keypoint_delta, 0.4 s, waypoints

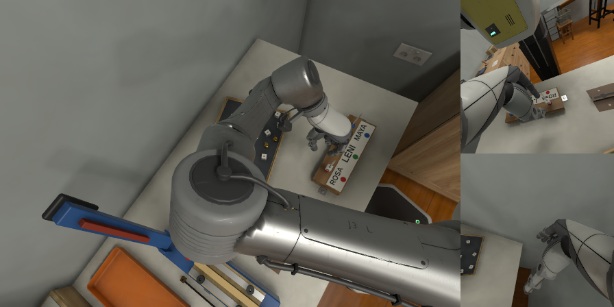R 187 317 532, 0 100 0, -64 0 77, 104, tips 9 -10 133, 25 112 135, 7 113 135, -11 113 131. L 168 619 226, -4 99 -13, -93 0 36, 14, tips 15 -29 134, 17 -72 136, 7 -47 80, -11 -44 71. Camera 778, -12 93 34, 99 13 0

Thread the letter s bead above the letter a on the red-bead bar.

R499501501 L370555567504500488508500505t500501500i500500500m500500500r500500500
